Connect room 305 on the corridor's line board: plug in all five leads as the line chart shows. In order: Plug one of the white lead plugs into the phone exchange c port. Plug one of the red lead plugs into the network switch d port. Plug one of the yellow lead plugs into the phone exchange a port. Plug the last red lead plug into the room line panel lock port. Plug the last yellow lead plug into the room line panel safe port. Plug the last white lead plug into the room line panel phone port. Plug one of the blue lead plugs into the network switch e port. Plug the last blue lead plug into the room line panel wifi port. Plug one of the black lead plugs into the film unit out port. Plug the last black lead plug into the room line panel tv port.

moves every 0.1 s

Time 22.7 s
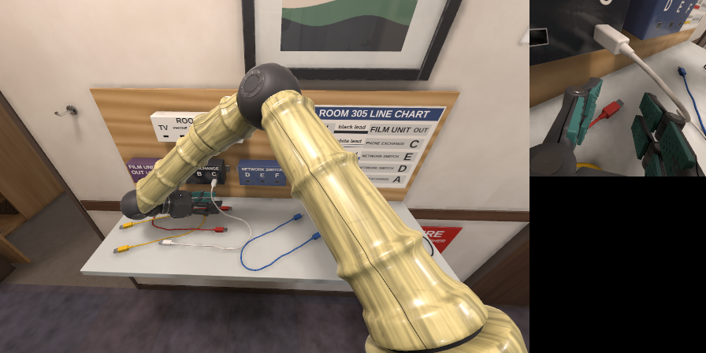C536 R455631390577542549554499416048e503529351 E493536

R510504507502501499500
R504501503
R501500500
hold
hold
hold
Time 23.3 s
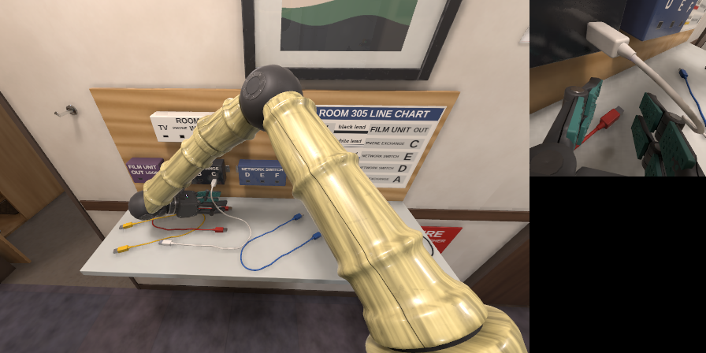C536 R458633391578540549553500415048e504530352 E493536

R506504501502500498500
R511508503503499496500
R510511502502499497500
R506511501501500498500
R502510500501500499500
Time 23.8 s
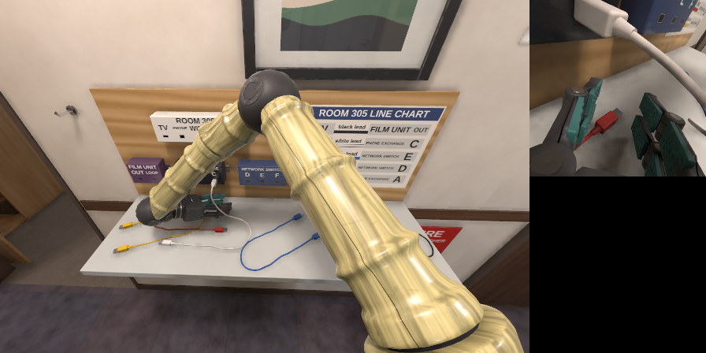C536 R462637392579535550554500416048e502532352 E493536

R501509500
R500506500
R501504500500500500500
hold
hold
